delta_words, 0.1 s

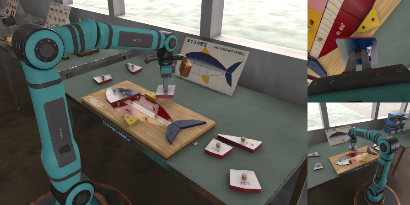R 41 559 1129, 0 100 0, -3 0 100, 15. Base. Camera 663, -1 49 87, 100 3 0

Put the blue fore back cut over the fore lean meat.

R left 83 away 9 cw 26 close 15 B500500500
